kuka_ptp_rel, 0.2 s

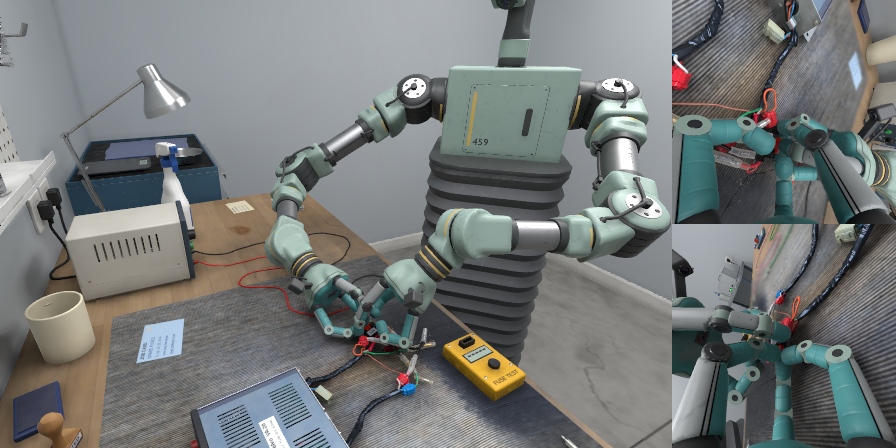R joints 38 52 -55 84 -58 43 -94, 565 -201 25, 42 83 -35, -16 -31 -94, 0, tips 0 -13 132, 4 3 133, -5 3 133. L joints 65 2 -79 74 -141 56 1, 584 -201 42, 35 -61 -71, 41 -58 70, 9, tips 0 0 147, 16 -10 108, -16 -9 108. Torso joints 404. Camera 1082 -72 469, -86 -30 -41, -33 94 0

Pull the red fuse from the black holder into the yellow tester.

R: GRIP(12.6)
L: PTP_REL {A1 -0.67, A2 0.10, A3 -0.10, A4 -0.24, A5 -0.21, A6 -0.62, A7 -0.10}
L: GRIP(9.8)
